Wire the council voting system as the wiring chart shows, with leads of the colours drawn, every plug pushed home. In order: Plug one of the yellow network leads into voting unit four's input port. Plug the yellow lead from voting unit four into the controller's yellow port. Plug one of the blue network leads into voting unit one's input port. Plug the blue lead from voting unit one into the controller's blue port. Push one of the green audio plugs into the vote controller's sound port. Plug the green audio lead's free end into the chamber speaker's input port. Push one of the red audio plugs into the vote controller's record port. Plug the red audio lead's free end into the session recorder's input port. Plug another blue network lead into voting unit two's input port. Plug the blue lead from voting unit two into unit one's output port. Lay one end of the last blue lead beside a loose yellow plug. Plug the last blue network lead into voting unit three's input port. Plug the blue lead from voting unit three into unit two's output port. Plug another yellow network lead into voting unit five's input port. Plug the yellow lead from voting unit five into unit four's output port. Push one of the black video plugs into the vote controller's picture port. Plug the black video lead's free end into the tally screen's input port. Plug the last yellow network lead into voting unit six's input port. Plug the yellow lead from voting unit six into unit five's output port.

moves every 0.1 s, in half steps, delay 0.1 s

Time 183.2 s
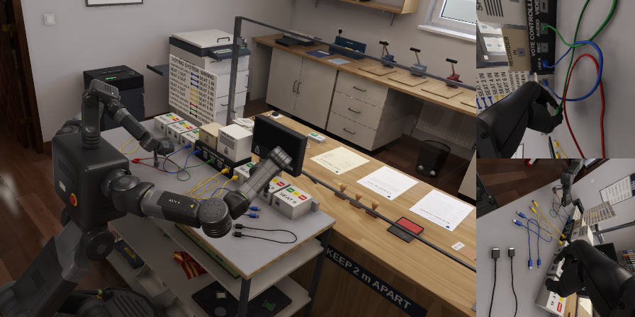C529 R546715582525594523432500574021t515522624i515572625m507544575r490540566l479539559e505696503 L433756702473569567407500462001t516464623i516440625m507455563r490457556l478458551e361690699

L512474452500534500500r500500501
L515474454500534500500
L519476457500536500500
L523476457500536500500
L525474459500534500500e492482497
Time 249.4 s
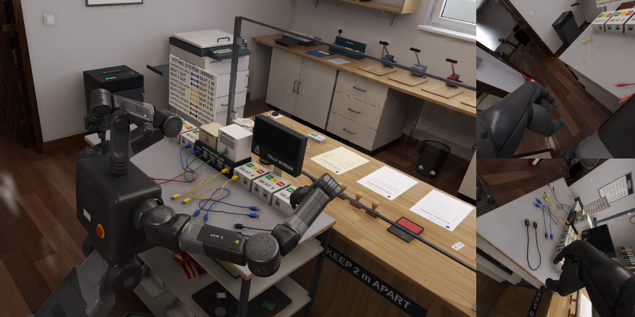C529 R583715543525594524432500574020t515522625i515571626m507544575r490540566l479539560e541694464 L389693611500600500551500414014t515474624i515433625m506457574r490460566l479461560e449680630

hold
hold
hold
hold
hold
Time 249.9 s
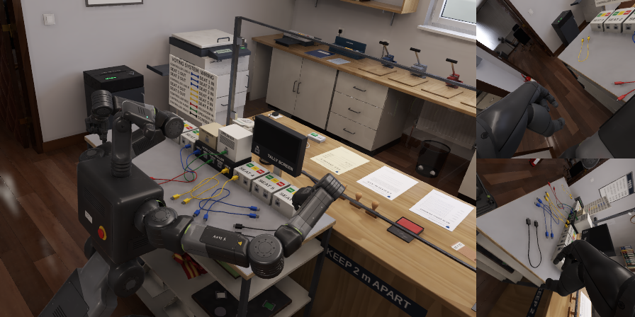C529 R583715543525594523432500573020t515522625i515571626m507544575r490540566l479539560e542694463 L389693612500600500551500414014t515474624i515433625m506457574r490460566l479461560e451680629

hold
hold
hold
R496496502
hold
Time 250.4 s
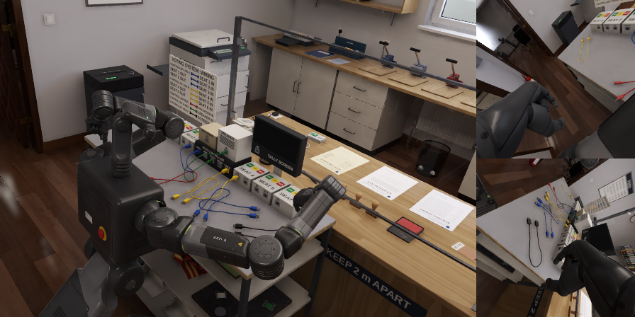C529 R584715542525594523432500574020t515522625i515571626m507544575r490540566l479539560e542695463 L389693611500600500551500414014t515474624i515433625m506457574r490460566l479461560e451680629

L496498502502498501500
L497496505503494502500
L493494510507490505500
L490492515508488506500
L487490518510486510500
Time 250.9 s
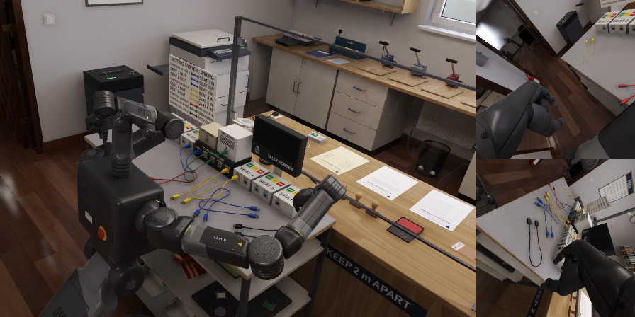C529 R584715542525594523432500574020t515522625i515571626m507544575r490540566l479539560e542695463 L388692613497600504556505417014t515474624i515433625m506457574r490460566l479461560e450683631

L488486521513482512500
L488484523517480514500
L487480528520478514500e489542519
L488478531523478516500e485548521
L490474532526478521500
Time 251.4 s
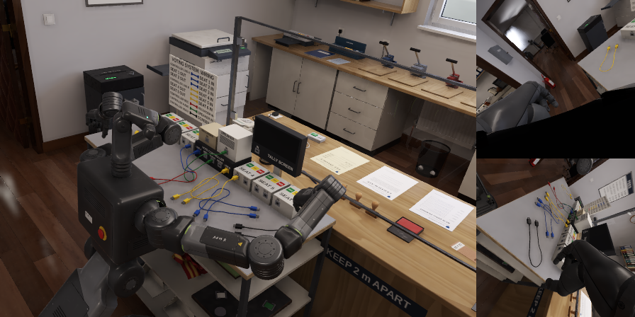C529 R584715542525594523432500574020t515522625i515571626m507544575r490540566l479539560e542695463 L385687620483597517568524430014t515474624i515433625m506457574r490460566l479461560e447693637

L492470536530478524500
L495466538533480526500
L503462541535484527500
L510460544538488530500e453572528
L522460548540494533500e445576525
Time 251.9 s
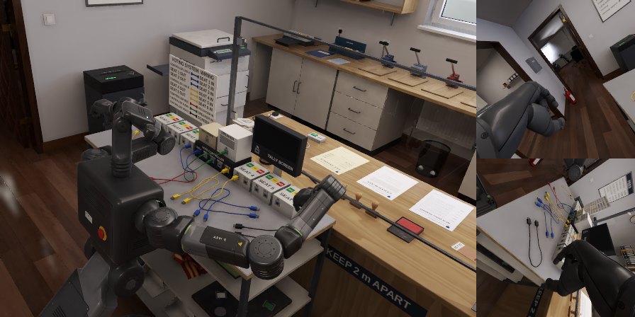C529 R584715542525594523432500574020t515522625i515571626m507544575r490540566l479539560e542695463 L385678630457582539567557454014t515474624i515433625m506457574r490460566l479461560e438710644

L533462550540500536500e440582521
L548468554539508538500e435582515
L563476557538516540500e425580513
L579490561535524540500e417578510
L595508563528534540500e412572503
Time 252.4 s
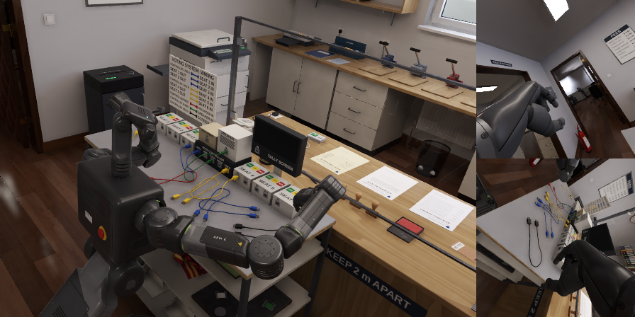C529 R584715542525594523432500574020t515522625i515571626m507544575r490540566l479539560e542695463 L401670647440542568535590476014t515474624i515433625m506457574r490460566l479461560e420731648

L613528566517546542500e412564499
L621546562504556540500e425548495
L622560550490560537500e442534495
L615568535481558533500e458522497
L611578523475556531500e466516496
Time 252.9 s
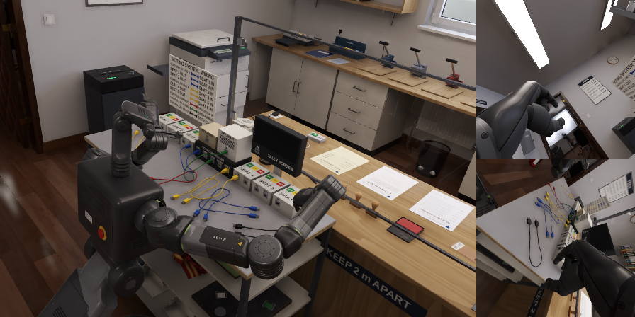C529 R584715542525594523432500574020t515522625i515571626m507544575r490540566l479539560e542694463 L433683661467529590490594466014t515474624i515433625m506457574r490460566l479461560e402742647

L601588513469554530500e471514496
L589596507464550526500e472510497
L569594507460544518500e472510497
L547580514455536507500e471508496
L523556523454528492500e469508495
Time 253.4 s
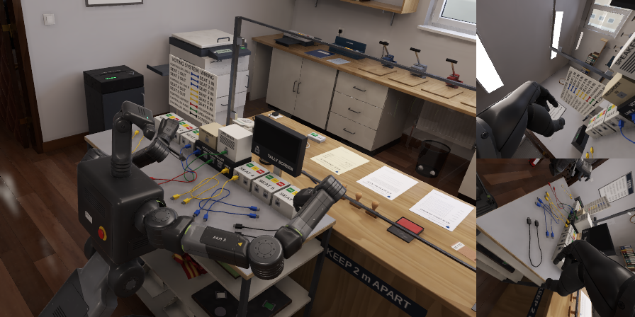C529 R584715542525594523432500574020t515522625i515571626m507544575r490540566l479539560e542695463 L453707663494555583460575447014t515474624i515433625m506457574r490460566l479461560e395745646

L502532531454522479500e466506496
L490518535453516469500e466508496
L485508531454514465500e466506496
L483504524454514462500e465506494
L478500516454512462500e462504495
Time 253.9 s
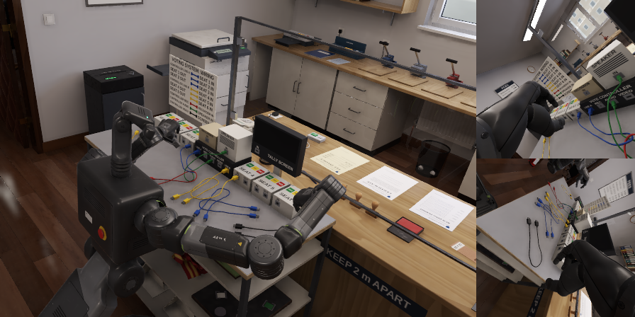C529 R584715542525594523432500574020t515522625i515571626m507544575r490540566l479539560e542695463 L452712669520579557469561427014t515474624i515433625m506457574r490460566l479461560e386747645

L463506513452508463500e447502492
L440524519454498475500e416496487
L415548526460486494500e387484483
L401558528470478511500e376464480
L400558522478474521500e381448481
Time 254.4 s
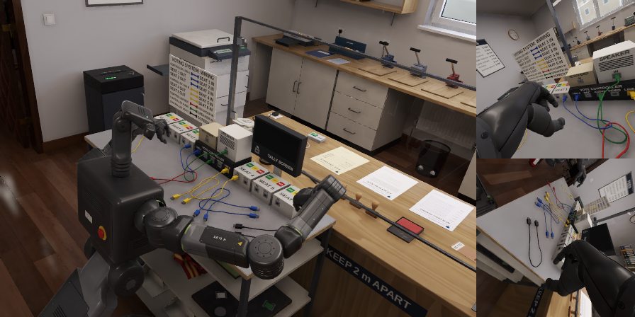C529 R584715542525594523432500574020t515522625i515571626m507544575r490540566l479539560e542695463 L437721674531591528482535408014t515474624i515433625m506457574r490460566l479461560e364744642

L410546516481476526500e396432484
L421534510486478527500e412420489
L429524506489480526500e425410491
L440516501489482526500e439406496
L454508499490486525500e458402500
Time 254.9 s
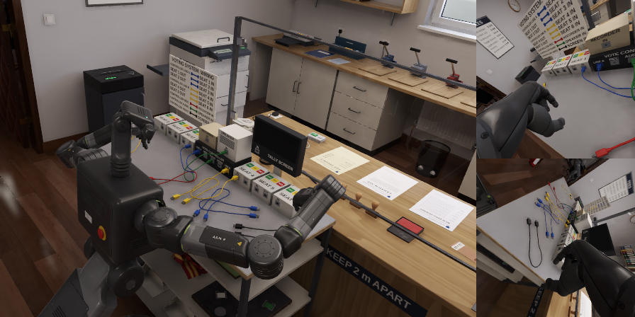C529 R583715542525594523432500574020t515522625i515571626m507544575r490540566l479539560e542695463 L416730676505598520494520402014t515474624i515433625m506457574r490460566l479461560e342724638

L466502496491488523500e470404503
L479502492494490523500e487402508
L488500489494492523500e501408513
L498500489495496521500e512414514
L504502488493496520500e520420517
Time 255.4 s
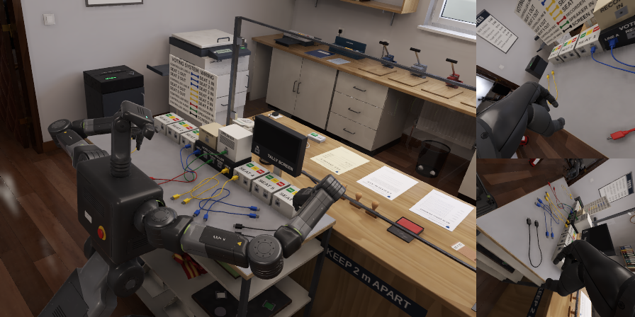C529 R583715542525594523432500574020t515522625i515571626m507544575r490540566l479539560e542695463 L410731673483598513499513401014t515474624i515433625m506457574r490460566l479461560e339701640

L510504485494498518500e529430518
L517506483494500515500e536438518
L520508482494502515500e540446519
L521512481494502515500e545454520
L522514479493502513500e542462517
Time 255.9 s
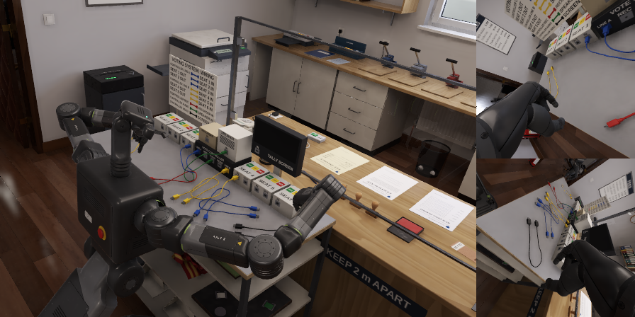C529 R583715542525594523432500574020t515522625i515571626m507544575r490540566l479539560e542695463 L414734669469595508497508400014t515474624i515433625m506457574r490460566l479461560e349686645

L524512480495502511500e544468517
L522512479496502509500e543472516
L520514480494502508500e540478513
L518514481494502508500e535482513
L517514483495504507500e535486510
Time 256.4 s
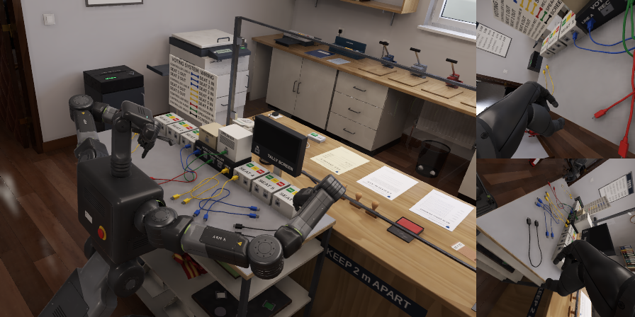C529 R584715542525594523432500574020t515522625i515571626m507544575r490540566l479539560e542695463 L419737664462592505495503400014t515474624i515433625m506457574r490460566l479461560e359679649

L514512483495504507500e530492509
L512510487497502505500e526494509
L508508489498500503500e520496507
L506504492498502503500e517498504
L503502492
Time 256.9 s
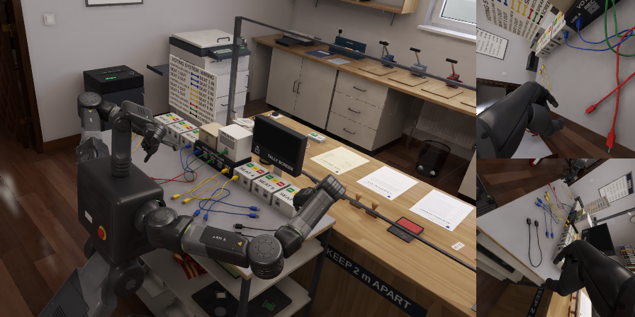C529 R584715542525594523432500574020t515522625i515571626m507544575r490540566l479539560e542695463 L422740661458591503493500400014t515474624i515433625m506457574r490460566l479461560e366677651

hold
L498500499
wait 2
L498484499t500504500i500496500e499486494
L498468499t500505500i500495500e497468488
L500456500e496462485
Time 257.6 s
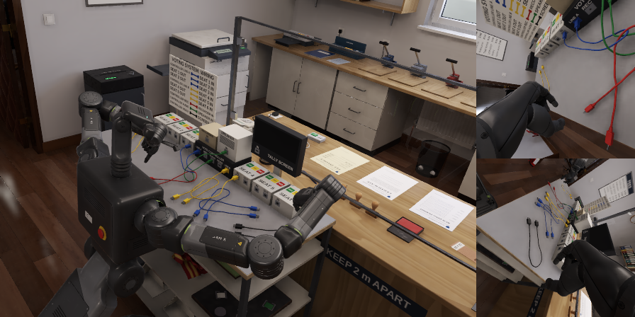C529 R584715542525594523432500574020t515522625i515571626m507544575r490540566l479539560e542695463 L422736660458591503493500400020t515477624i515429625m506457574r490460566l479461560e366674650

L497458500e494464484
L497468500e498470486
L498482499e500478490
L500492500e502488494
hold
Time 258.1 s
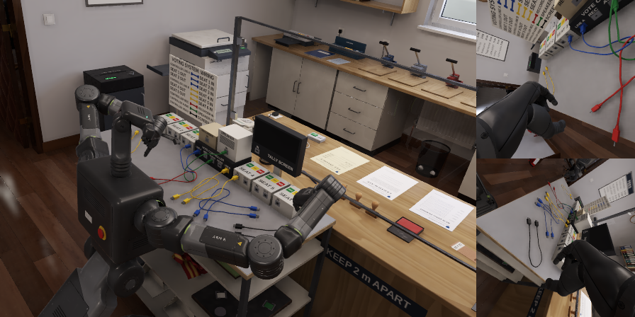C529 R584715542525594523432500574020t515522625i515571626m507544575r490540566l479539560e542695463 L422731660458591503493500400021t515478624i515428625m506457574r490460566l479461560e365668647

L499498502
hold
hold
L498502499
L500512500e503512507
L500526500e504528515
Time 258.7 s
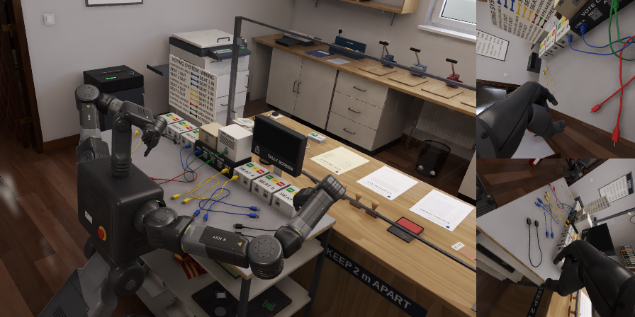C529 R584715542525594523432500574020t515522625i515571626m507544575r490540566l479539560e542695463 L423731660458591503493500400021t515478624i515428625m506457574r490460566l479461560e365668647

L497538500e504538518
L497536500e500540517
L497526500
hold
hold
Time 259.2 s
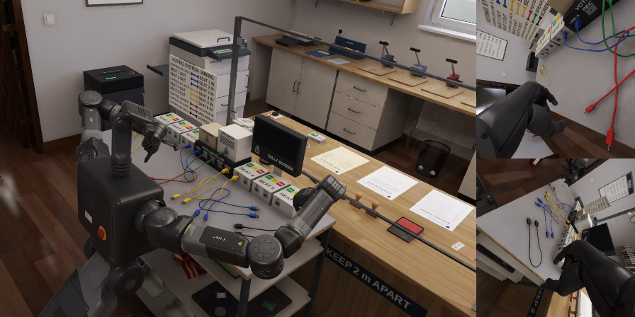C529 R584715542525594523432500574020t515522625i515571626m507544575r490540566l479539560e542695463 L423739660458590503493500400021t515478624i515428625m506457574r490460566l479461560e366675651

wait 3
L498498499
hold
hold
L498500499t500499500i500499500
L498510499t500495500i500504500
L498522499i500504500e509496501
L500536500e516490502
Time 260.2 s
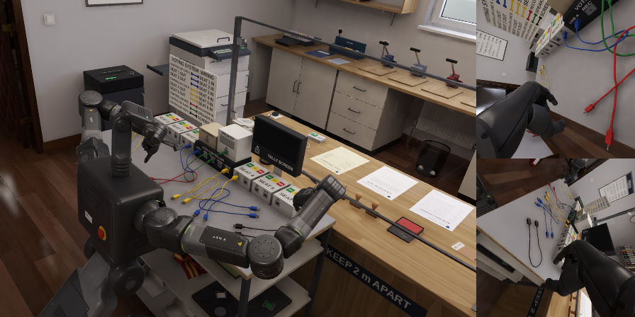C529 R584715542525594523432500574020t515522625i515571626m507544575r490540566l479539560e542695463 L423740660458590503493500400018t515476624i515429625m506457574r490460566l479461560e367675651

L500544500e520488502
L500552500t501493499i501506499m500500498r500500498l500500499e524490505
L498550499498498499500t500501500i500500501m499500500r500500499l499500500e523500506
L498542499t500495499i500505499m500500499l500500499e517506507
L498534499t499503501i499499501m500500501r500500501l500500501
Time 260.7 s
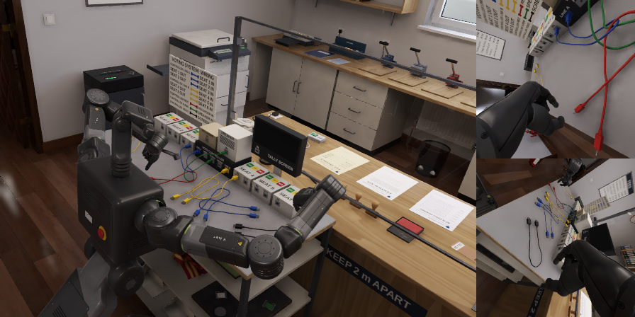C529 R584715542525594523432500574020t515522625i515571626m507544575r490540566l479539560e542695463 L423752660458591502493499400012t515471624i516433625m506457573r490460565l479461559e372674652

L500520500
L499510502i500498500
L497502500
hold
hold
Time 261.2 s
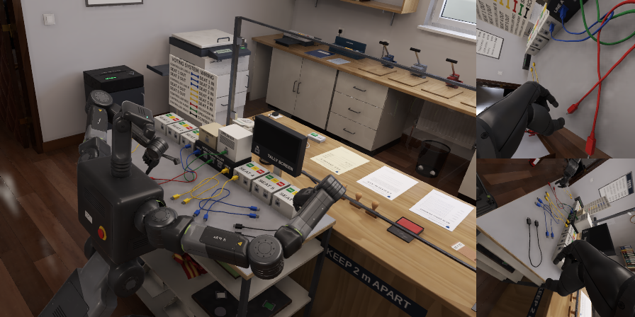C529 R584715542525594523432500574020t515522625i515571626m507544575r490540566l479539560e542695463 L423756660458591502494499400013t515473625i516433625m506457574r490460566l479461560e374675653

hold
L507512500
L514526500502502501500e540494506
L514536500e554488504
L512538501502502501500e545496505
L506530499e528506505
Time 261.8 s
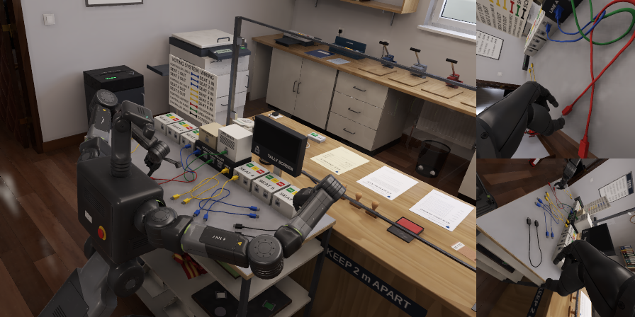C529 R584715542525594523432500574020t515522625i515571626m507544575r490540566l479539560e542695463 L425761660457590503493500400014t515473625i516433625m506457574r490460566l479461560e382674654

L500520500e515506503
L497508500e507502500
hold
hold
Lt501501500
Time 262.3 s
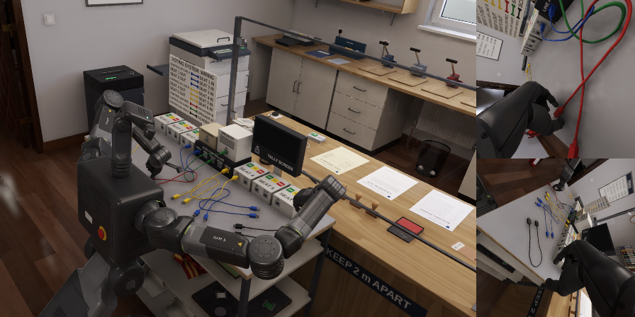C529 R584715542525594523432500574020t515522625i515571626m507544575r490540566l479539560e542695463 L426765660457590504492500400014t514473625i515432625m506457574r490460566l479461560e384675654

Lt502501500i499501501
L496502499t501494500i499503501
L494502498t501494500i500504500
Lt501494500i501507500
L494502498t501494500i501508500
Lt501494500i501508500
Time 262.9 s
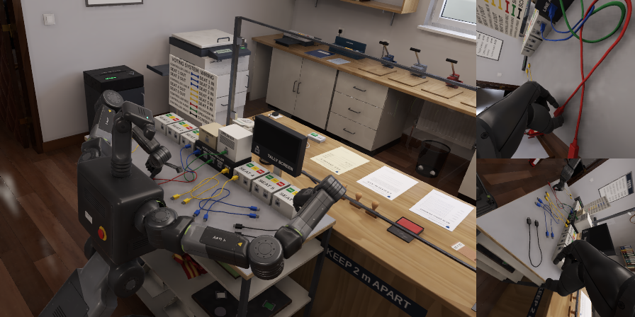C529 R584715542525594523432500574020t515522625i515571626m507544575r490540566l479539560e542695463 L426765660457590504492501400006t515467625i515436627m506457574r490460566l479461560e384674654

Lt500495500i501510499
L497500498t500495500i501511499
L497492498t500498499i502511498
L500480497t501492497i502511496m500500499r500500499l500500499
L503466500t502484494i503515494m500500497r500500497l500500497
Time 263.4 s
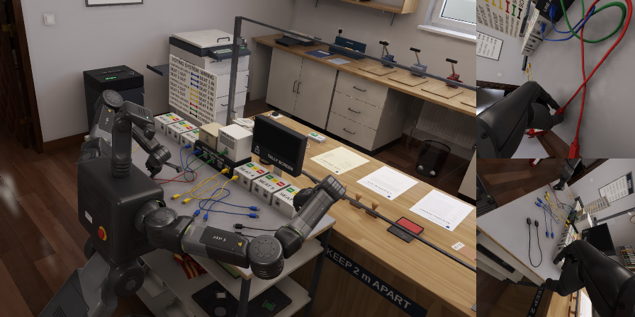C529 R584715542525594523432500574020t515522625i515571626m507544575r490540566l479539560e542695463 L426762660457590504492500400000t515465625i516443626m506457573r490460566l478461559e383674654

L506460499t502486495i502510496l501500497
L506458499t501489497i501509497m500500497r500500497l501499497
L504466498m500500497r500500497l501499498
L501476498t501491497m500500497r500500497l500500498
L500486500m500500497r500500497l500500498
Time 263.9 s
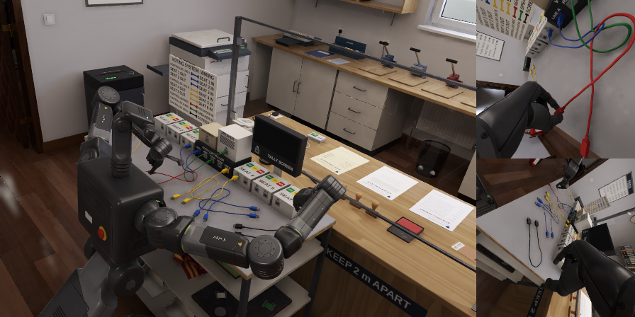C529 R584715542525594523432500574020t515522625i515571626m507544575r490540566l479539560e542695463 L427755660457590504492500400000t515464625i516441626m506456569r490460561l479460555e381670652

hold
Lt502490497m500500497r500499498l500499498
hold
hold
L502498501500508500500m500499498r499499499l500499499
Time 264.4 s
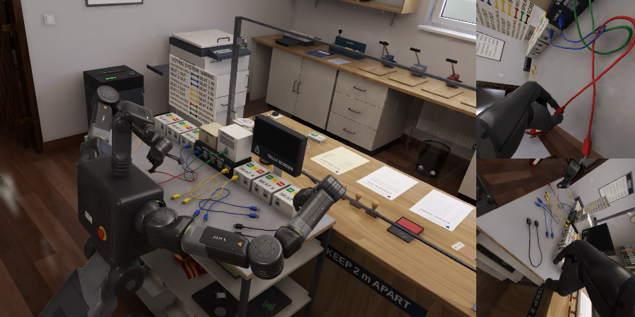C529 R584715542525594523432500574020t515522625i515571626m507544575r490540566l479539560e542695463 L428754660457590504492500400000t515464624i516442626m506456565r490459558l479459553e381669652

L505498503500516500500
L507498505500524500500
L509496504500530500500r500499499
L511496505501536498500
L509498504501538498500
